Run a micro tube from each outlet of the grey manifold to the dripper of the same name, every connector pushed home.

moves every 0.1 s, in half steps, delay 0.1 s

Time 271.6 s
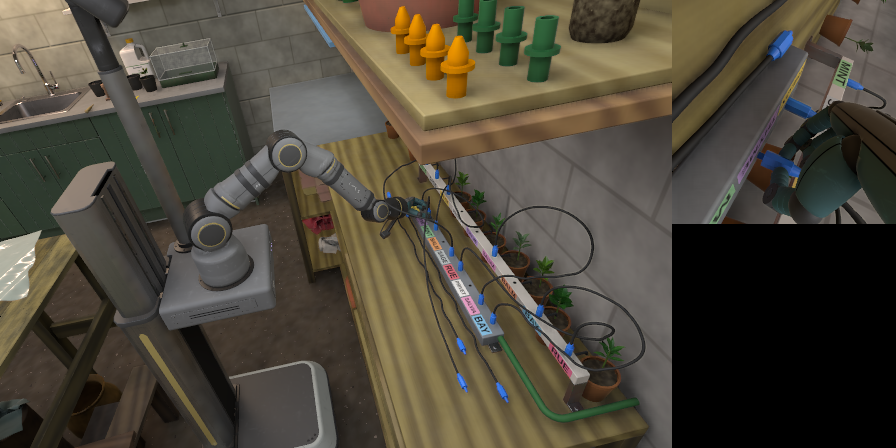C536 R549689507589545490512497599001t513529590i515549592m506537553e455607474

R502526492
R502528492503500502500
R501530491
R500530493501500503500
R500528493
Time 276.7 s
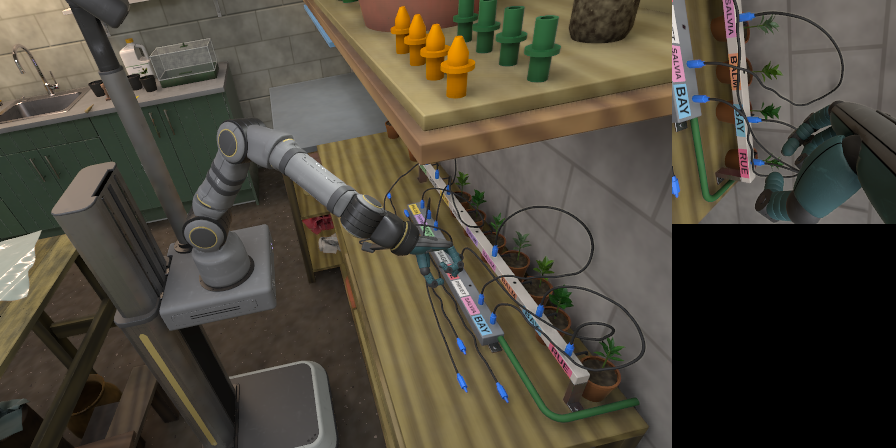C536 R536644387533580450588494547011t515523590i515556592m506537562e440584446

R519628442503524507500
R517636457503524507500
R516640466503526507500
R513638468505524508500
R513630471505522508500
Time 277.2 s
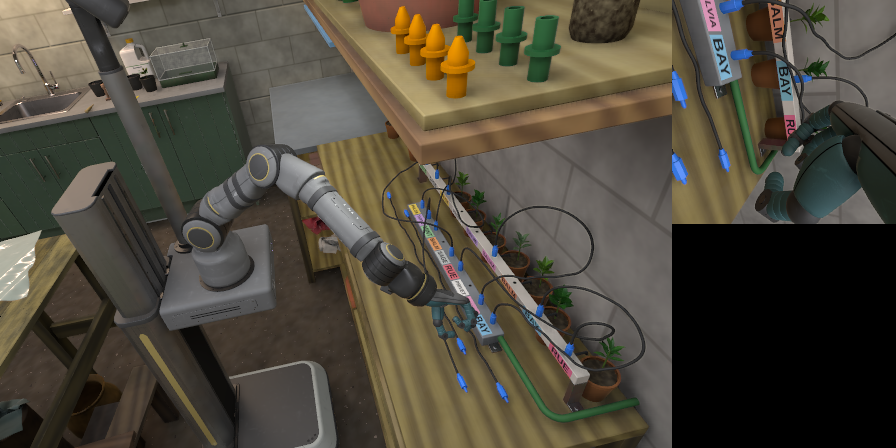C536 R540670376520583448595497532011t515523590i515556592m506537562e454597440

R511610474504518505500
R509586482502514504500
R505554489
R503528495
R501510498500502500500
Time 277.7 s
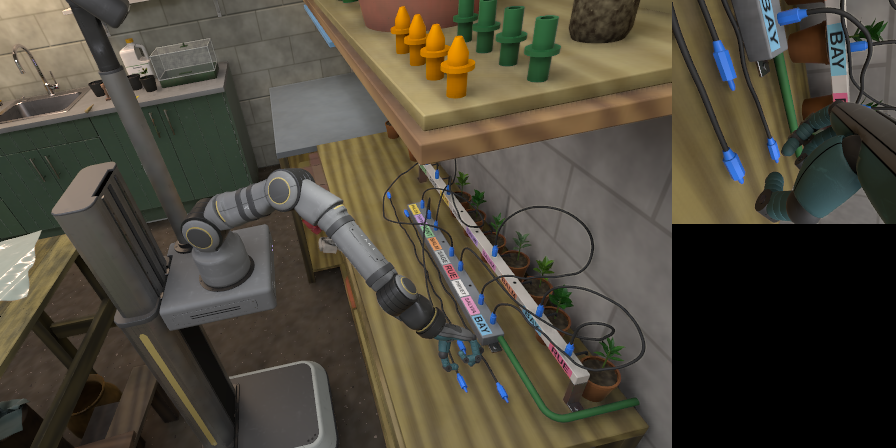C536 R541689371511585448598500521011t515523590i515556592m506537562e461610436

hold
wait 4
R502498501
hold
hold
hold
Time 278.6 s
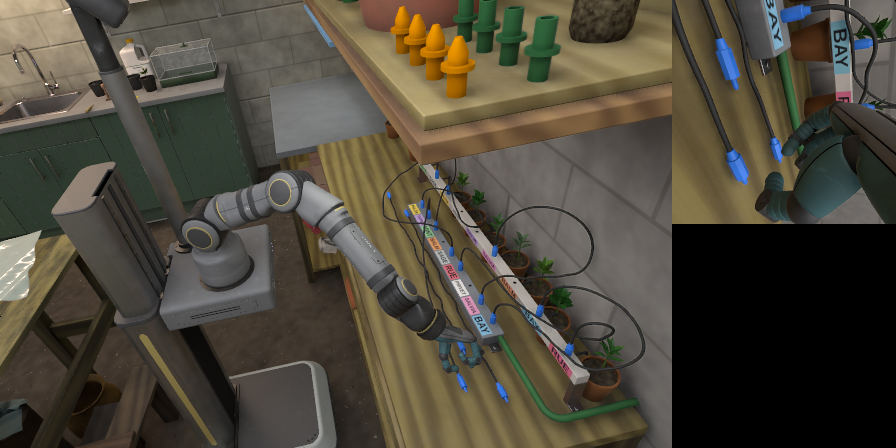C536 R541690371511585448598500521011t515523590i515556592m506537562e461611435

R498516499
R497534498500502500500
R495548497
R497550498
R498544499498502499500
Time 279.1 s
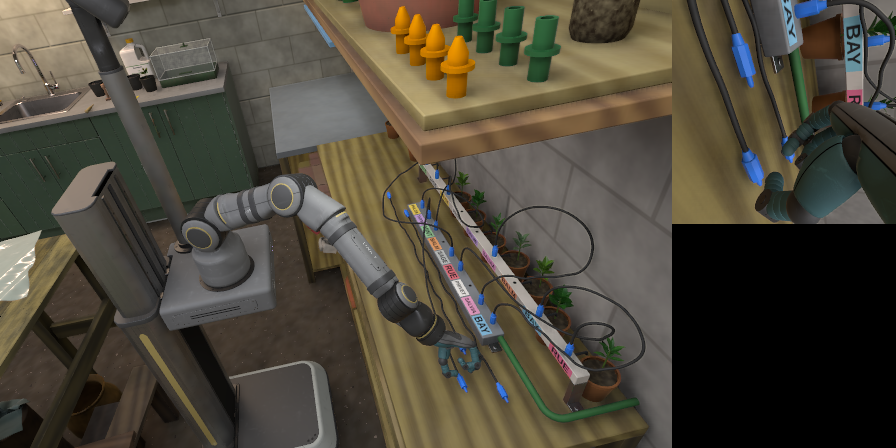C536 R541695371511585448598500520011t515523590i515556592m506537562e462613434

R498534499
R498522499
hold
R500504500
hold
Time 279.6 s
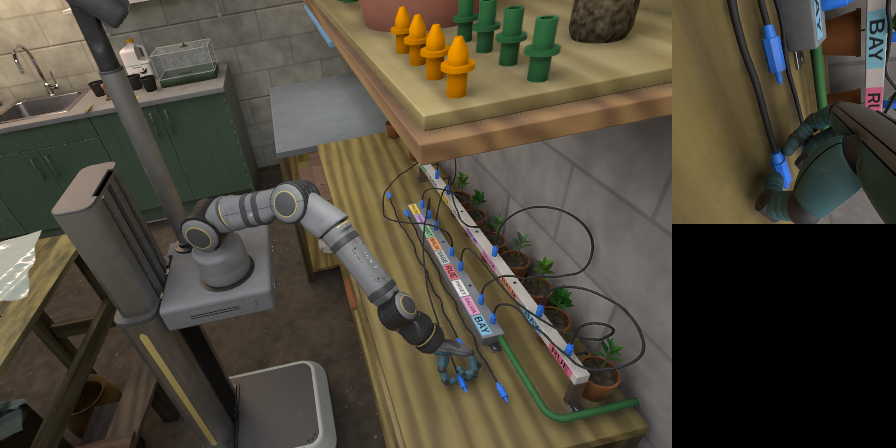C536 R540700371510584447598500519011t515523590i515556592m506537562e463616433

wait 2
Rt500505500i500495500
R503498499499502502500
Ri500495500
Ri501495500
Ri501495500
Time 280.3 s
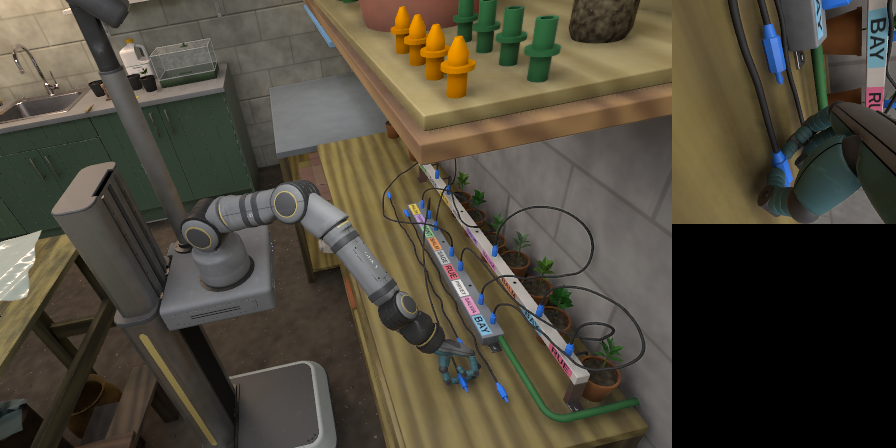C536 R541700371510584447598500519005t515527590i515552592m506537562e463617433

Rt500501499i501496498
Rt501509495i502490493m500500498
R500496500t502516490i503485488m500500497
R498480499503500499500t502518489i503484488
R499456502507502497500t503520489i503482488m500500497
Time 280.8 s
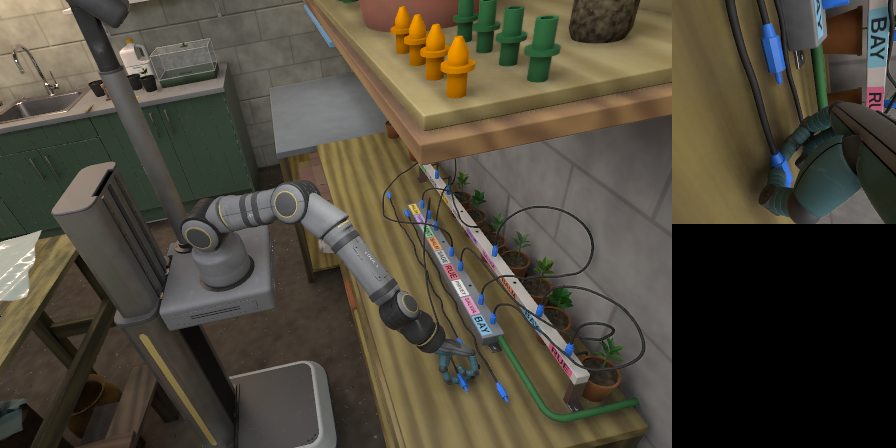C536 R541700371509584447598501518003t515527590i516549591m506537561e463617433

R498426508518508494500t502515492i502485491
R497402517527514491500t502510495i502489494m500500497
R491384530536518487500t501508497i501491496
R488372542542520486500i501491495m500500497
R485370552543520487500
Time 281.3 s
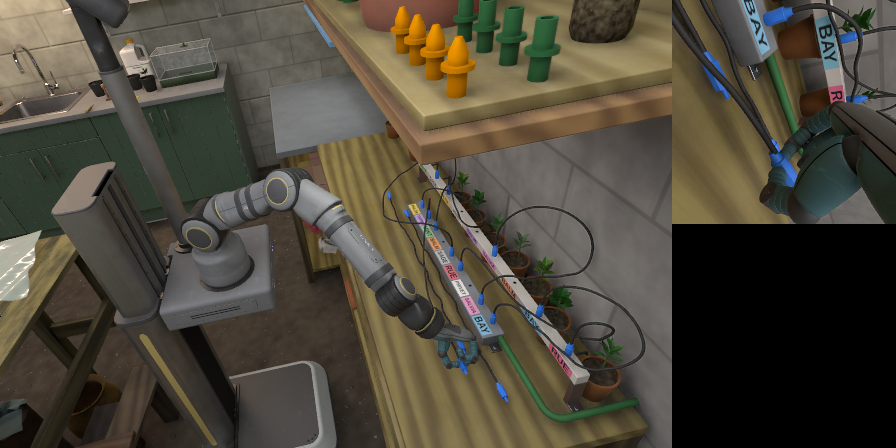C536 R540686373511590457599494512002t515528590i515548592m506537557e460608435

R483368558546522486500t501511495i502489494m500500498
R485370559546522486500t502513493i503488492m500500498
R484370561546522486500t502515492i503486491m500501498
R484376565544522485500t502516491i503484489
R481382573544522485500t503518490i504483488
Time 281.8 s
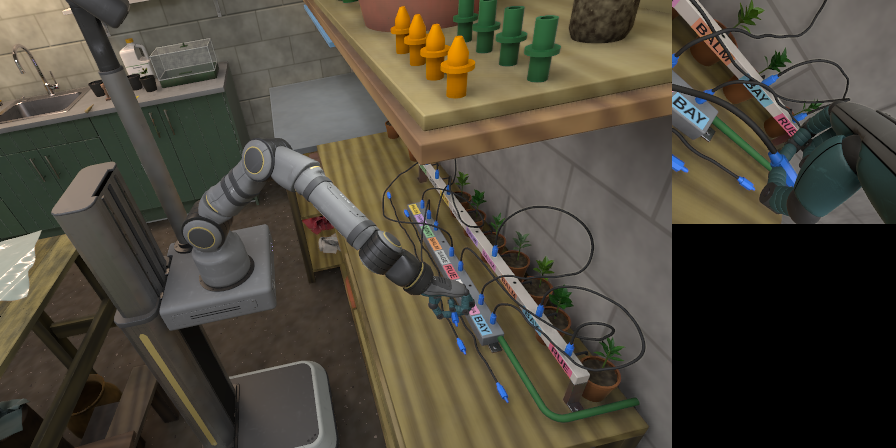C536 R538660385517597484598482494002t515528590i515548592m506537553e451593442

R478400590544522485500t503519489i504482487
R476420605546520486500
R473448620546520486500
R473472629546520486500
R478494635546522486500
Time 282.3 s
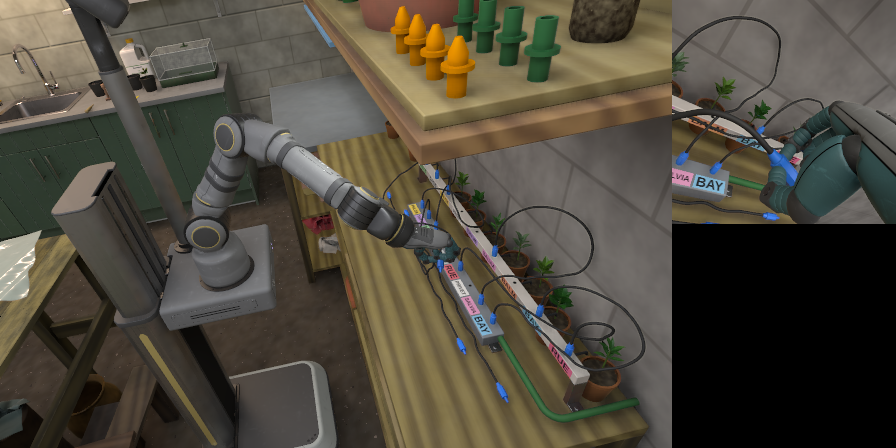C536 R534641405527596510593476473002t515529590i515548592m506538553e437581450

R489510636546522486500
R511528631544522485500
R532544623544520485500
R556560607544520485500
R574572590546522486500
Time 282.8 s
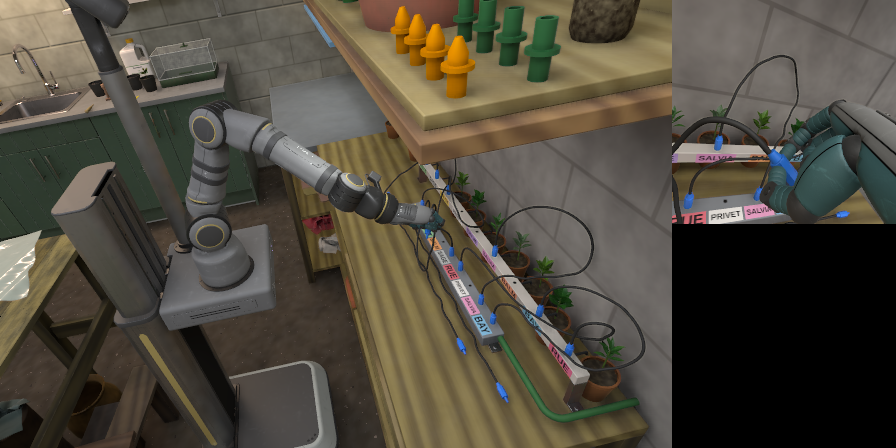C536 R534643432541585533585478453002t515529590i515548592m506538553e427576453

R586576578546522486500
R592576575544522485500
R597572576545522483500
R600568578545522483500e583594563
R598560577544522482500
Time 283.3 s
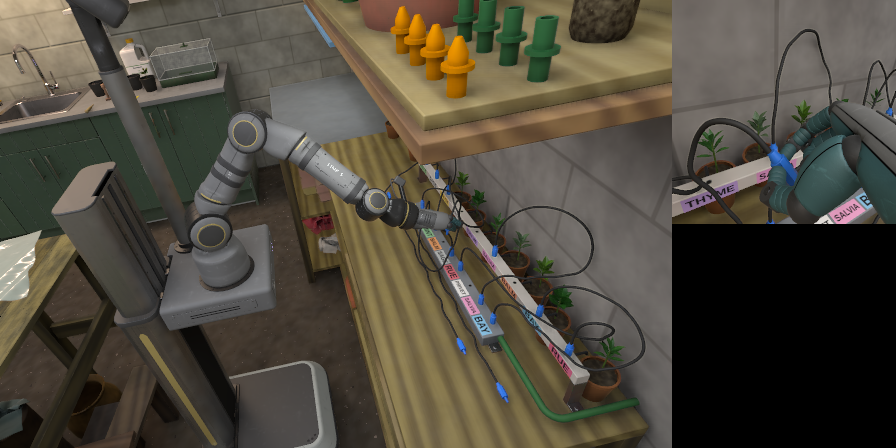C536 R551657449554567550575487435002t515529590i515548592m506538553e443587462

R595552575540520485500
R582540565534518486500
R566530552527514491500
R544516536
R523508519509504496500
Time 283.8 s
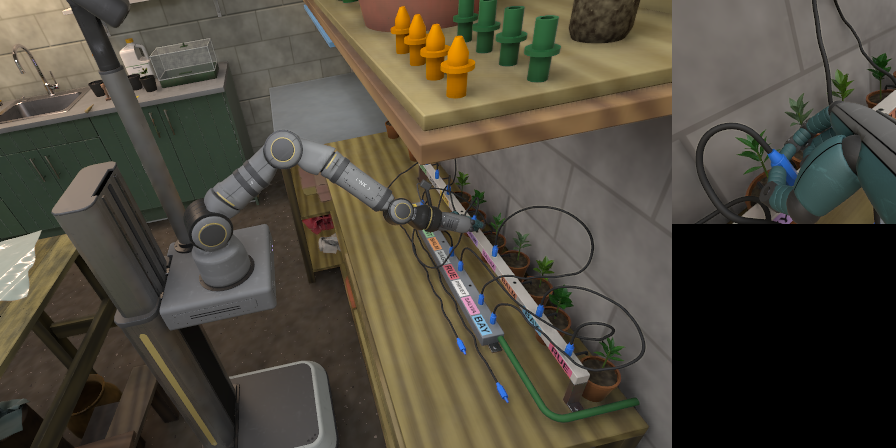C536 R570666463567547557565499424002t515529590i515548592m506538553e456605471

hold
hold
hold
R499498497
hold
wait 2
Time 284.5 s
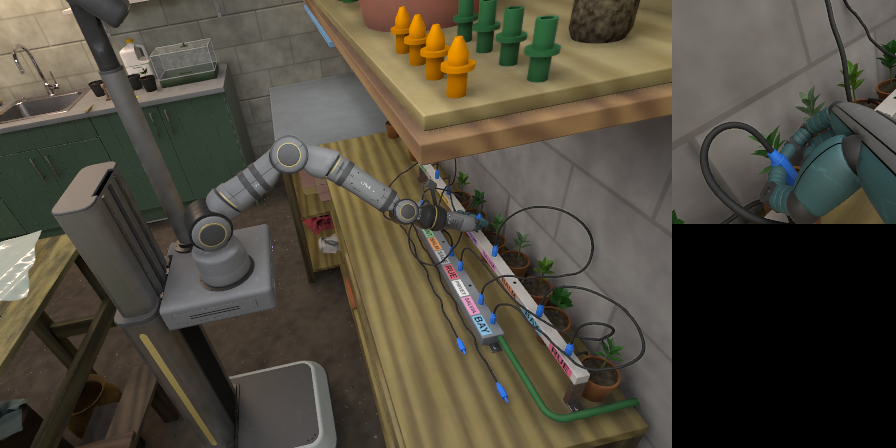C536 R573667466569544558564501423002t515529590i515548592m506538553e457608472

hold
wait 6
R504510505503498488500
R509520508506496478500
R509522508505496480500
R507512504504498486500
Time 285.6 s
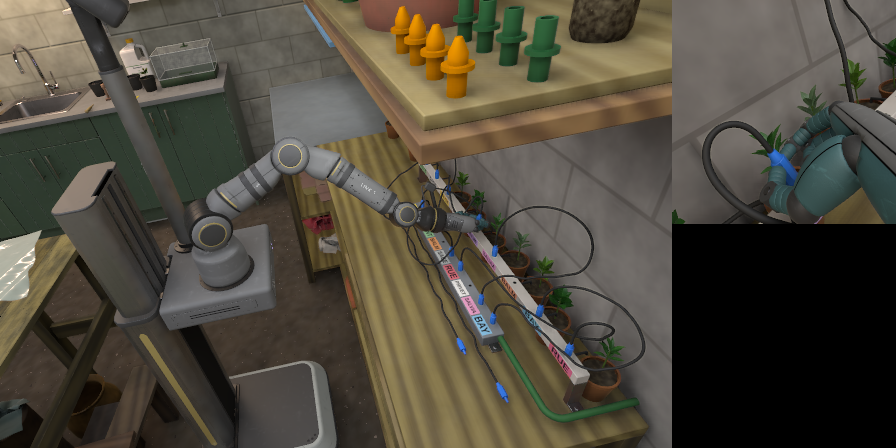C536 R573669466570540559565499424002t515529590i515548592m506538553e458611473

hold
R500500500
hold
hold
hold
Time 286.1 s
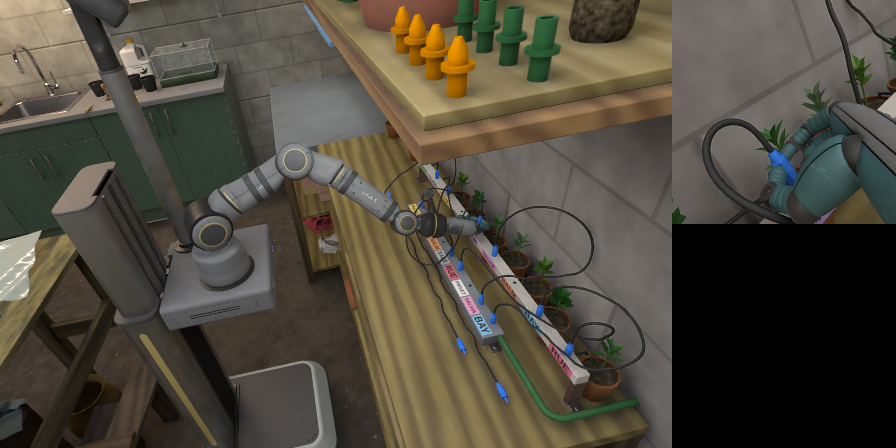C536 R574670467572535560565496424002t515529590i515548592m506538553e459615474

hold
R499504497498500499500t502519488i504481486
R499508497498498496500
R499510497
R499512497e502516508
R498510496e499512509
R495510497e499510509
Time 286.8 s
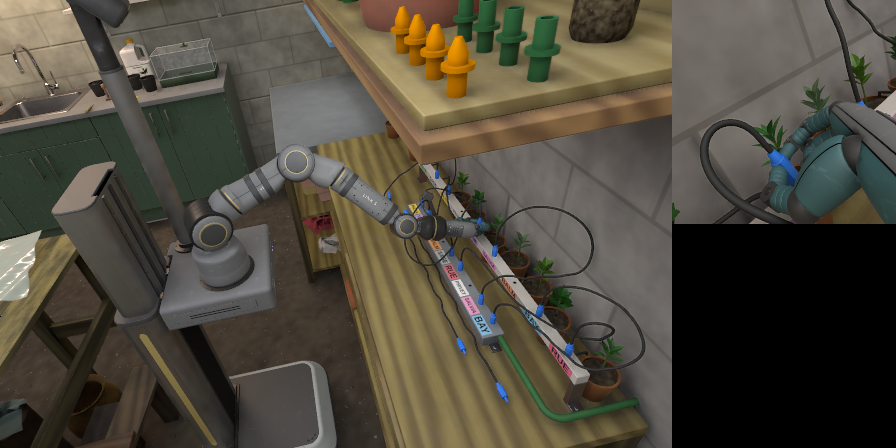C536 R574672467572534560566494425001t515529590i516548592m506538553e460616474

R494510494e501504503
R493512493e501500498
R494516494e501506503
R496520495e502508501
hold
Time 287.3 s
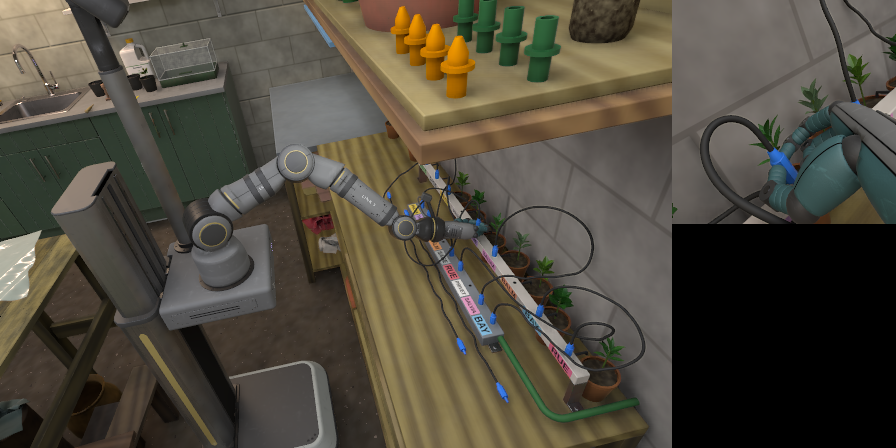C536 R573672466572534560566493425001t516529590i516548592m506538553e460617475

hold
hold
R499504497499500502500
R501490498500500500500
R500488500
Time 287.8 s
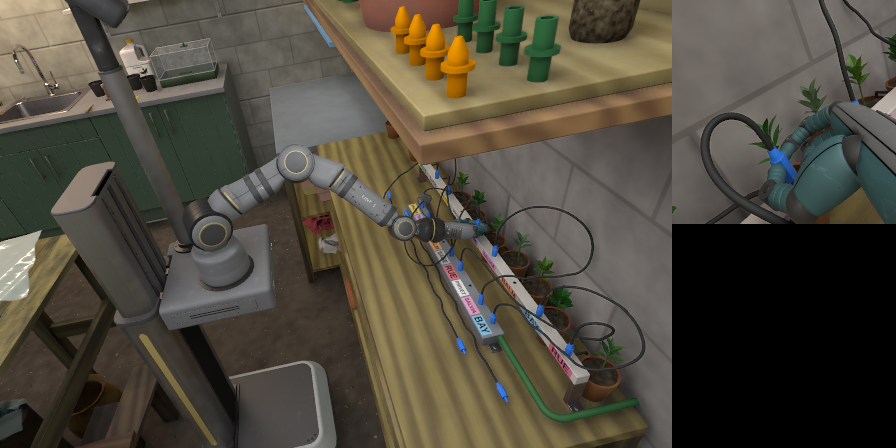C536 R573672466572534560566493425001t516529589i516548592m506538553e460617475

hold
Rt502517490i503482488
Rt502513493i503485491
hold
Rt502514493
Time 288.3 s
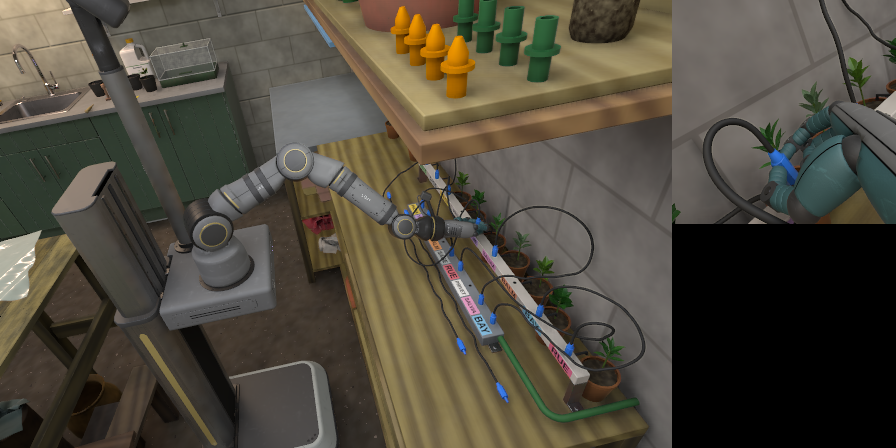C536 R573671466572534560566493425002t515529590i515548592m506538553e459616475

hold
R502496501502502508500
R505492503503506518500
R507494504502506520500
R503502502
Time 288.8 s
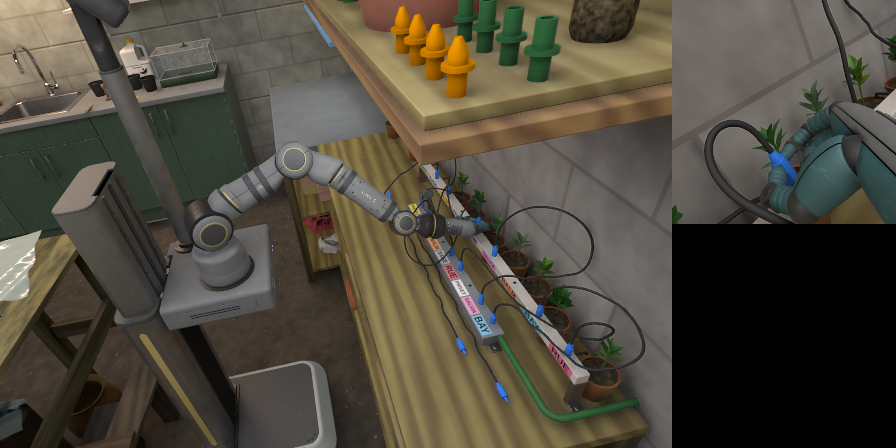C536 R573670467571537560565497424002t515528590i515548592m506538553e459614475

R503508499500502507500
R501514498
R498514496
R495510497
R493508496
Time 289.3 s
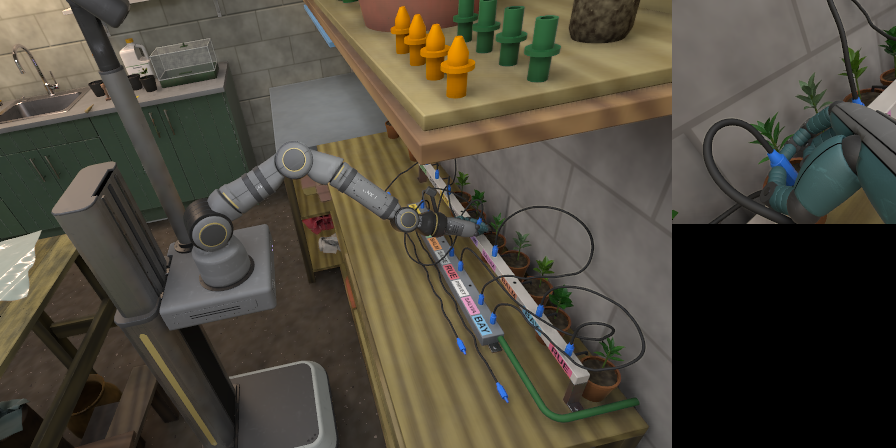C536 R574672467570540559564500423002t515528590i515548592m506538553e459614474

R494508494t502516491i504483489
R494512494t502518490i504482488
R496514495t502520489i505480486
R498516496t502520488
hold
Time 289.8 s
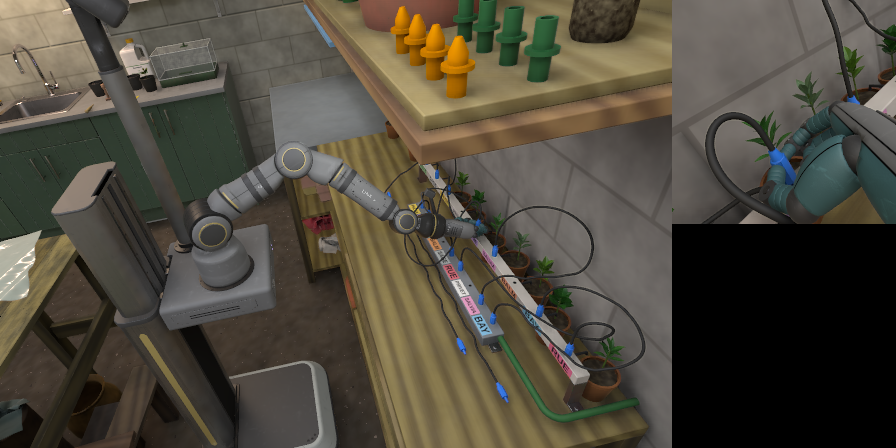C536 R573672466571539559564500423002t516529590i515548592m506538553e459614474

Ri505480485
hold
hold
R497512501493500503500t502522486i506478483
R496516502485500505500t502524484i506476481
R495520504481500505500t502524483i506476480
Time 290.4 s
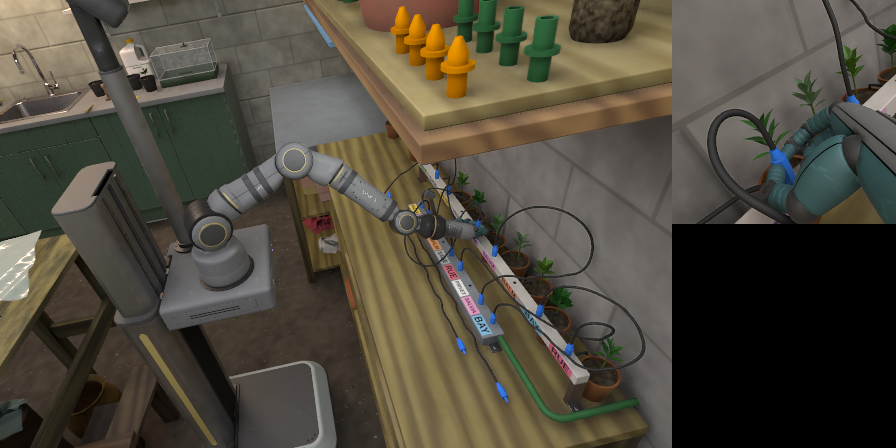C536 R573673466570540558564499423001t516529590i515548592m506538553e459614474

R494524501481502505500
R494528501
R496528500492502502500
R496530500
R497530498496500502500
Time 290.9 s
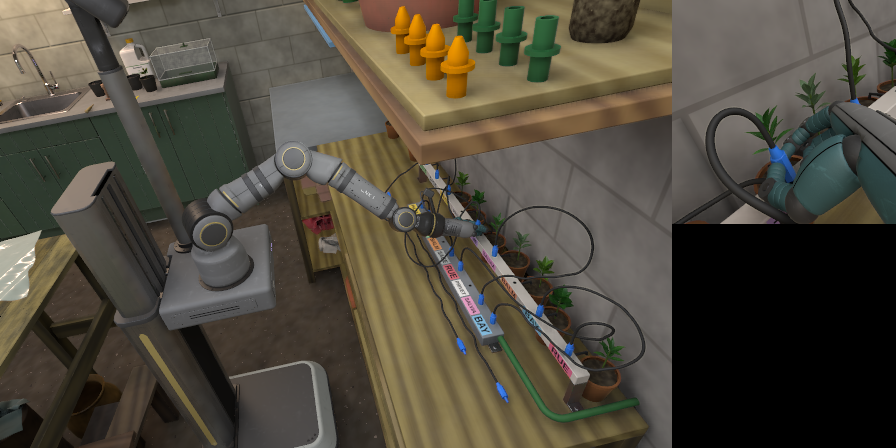C536 R573674467570546554564492423001t517530589i516549592m506538553e458616477

R497530498
hold
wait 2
R494530494
R493530489
hold
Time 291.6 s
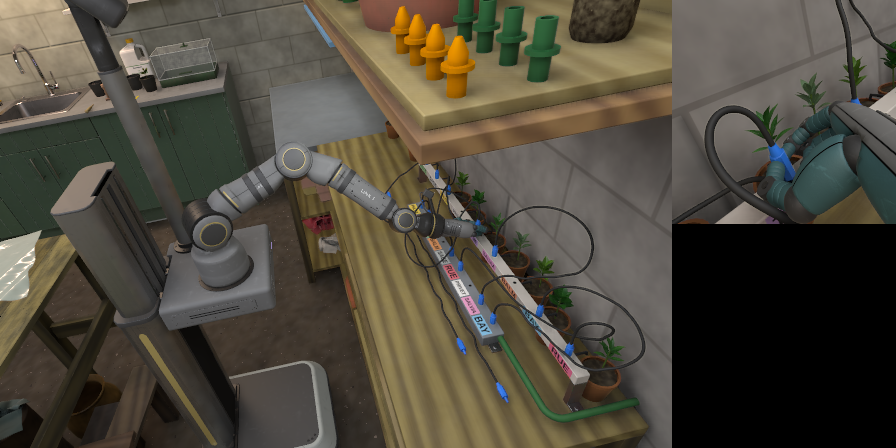C536 R573674467570546554564491424001t518530589i516549592m506538553e458616477

hold
hold
hold
R495512492t501523485i506475479
R496504491t500519488i505478483m500499501
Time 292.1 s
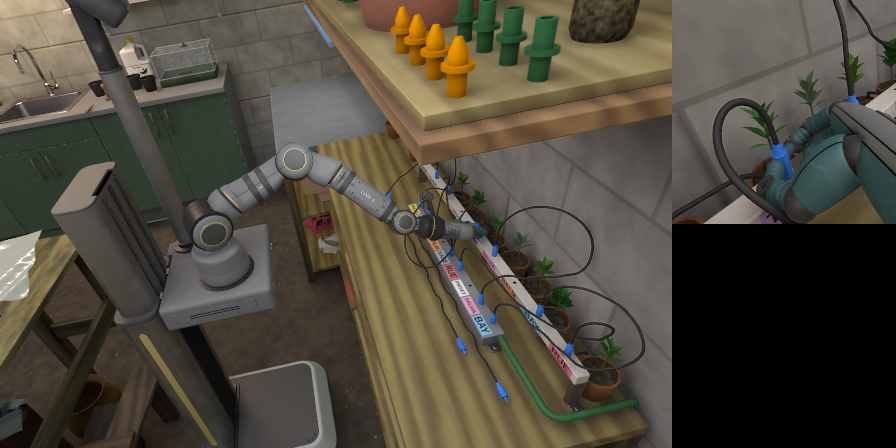C536 R572676466570547554564491424000t519530589i516549593m506538553e459616477

R497502489t498508496i502490493m500499504
R496502488t496496501i500503498m500498507
R493502489t495493502i499507499m500500506
R490502487t494493501i498508499m500500505
R481494481t496494500i498506500m500500504e492488505
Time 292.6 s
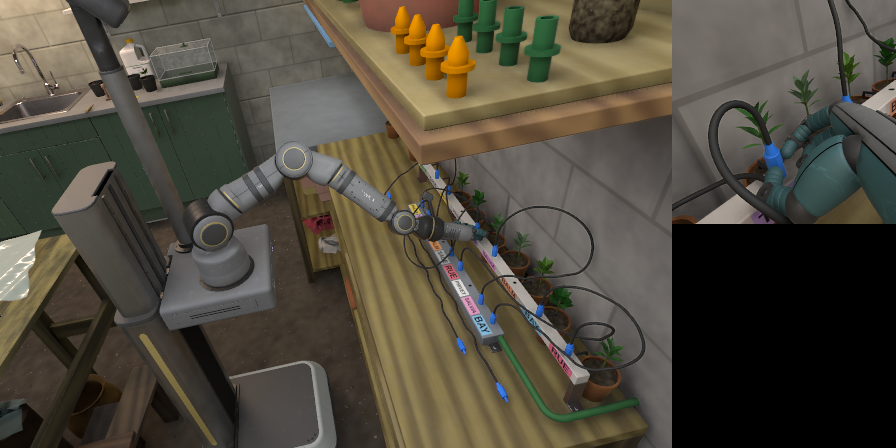C536 R572676465570548553564492424007t516525591i516553591m506537559e458615477

R469488474t497496500i499502500
R450470462493500507500t498498500
R435450457486500515500i500499500
R421428472485492517500
R413412493487486513500t501500500
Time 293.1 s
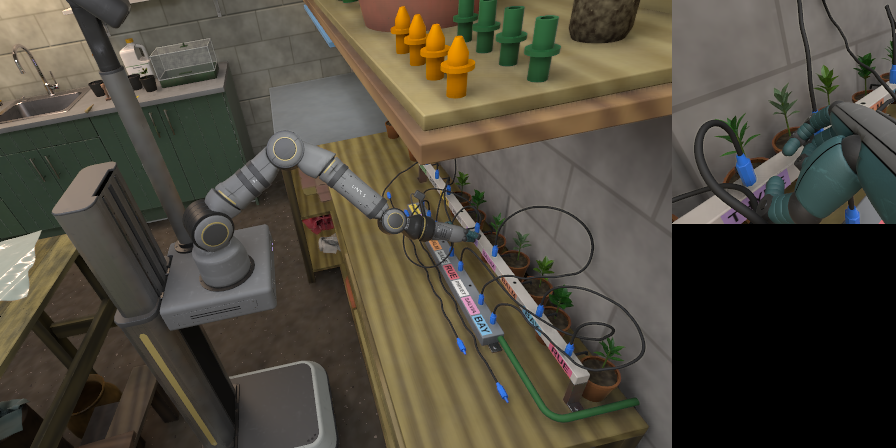C536 R563671459568553551564491424012t512521591i514556591m506536562e455608476

R408402512489478510500t501501500
R406396520489476507500t502502500e401388451
R405396529489474507500e392398443
R404398537489474507500e385410434
R407408556490474508500
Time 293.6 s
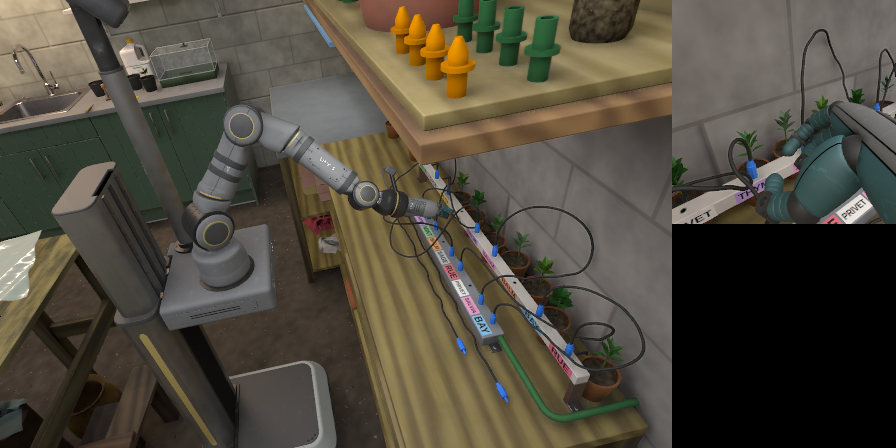C536 R545651462557561555575490434011t514522591i514556591m506536563e437585469

R412422575490474508500
R421440597490474508500
R430458614490474508500
R440476628490474505500
R448490635490474505500
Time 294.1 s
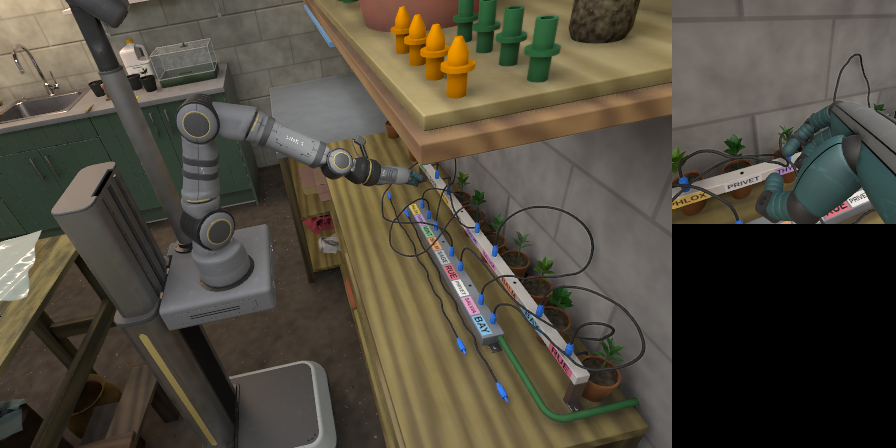C536 R528638479543568559585490449011t514523591i514556591m506536563e417574457

R450496638491474506500
R452498639490474508500
R453500638490474508500
R455506639490474508500
R461522636491474506500
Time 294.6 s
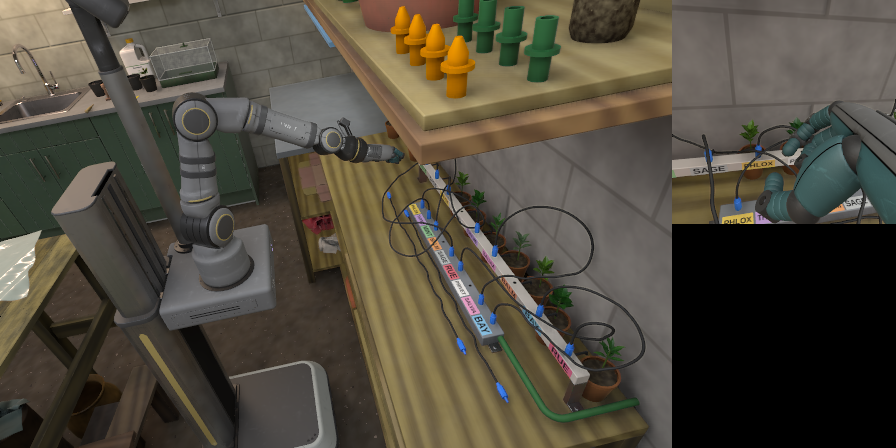C536 R519638507529574561593491466011t514523591i514556591m506536563e414573460

R470542629491474506500
R484570614491474506500
R497596597491476506500
R511616575491476506500
R519628556491476506500
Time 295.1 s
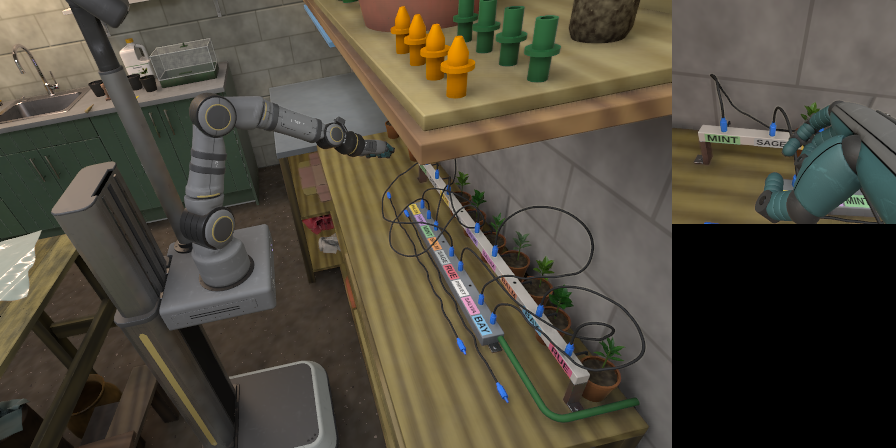C536 R514649531515579559598494483011t514523591i514556591m506536563e420577470

R525634543491474506500
R529636537491474506500
R528634534491476506500
R528626531491478506500
R524608526494482506500
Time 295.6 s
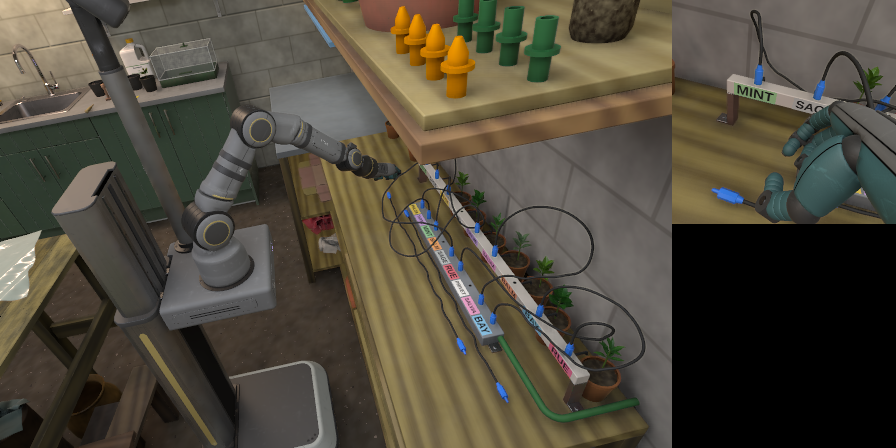C536 R519676540502583555600498500011t514523591i514556591m506536563e439589477

R519584519496486502500
R513552510499492502500
hold
R502510501
hold
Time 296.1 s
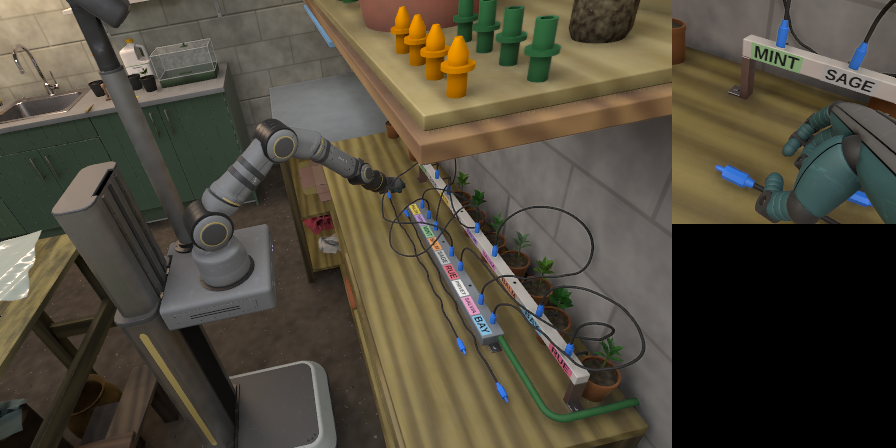C536 R521690544496585553600500508011t514523591i514556591m506536563e449601478

hold
hold
R497512517
R495526535498500499500
R493542545
R496548545
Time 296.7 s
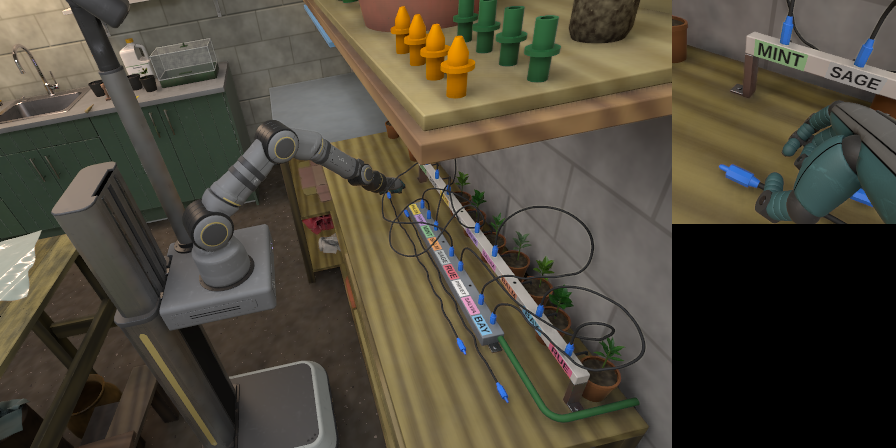C536 R521692546496585553600500508011t514523591i514556591m506536563e449603480

R497546531
R498540518500500500500
R499526506
hold
hold
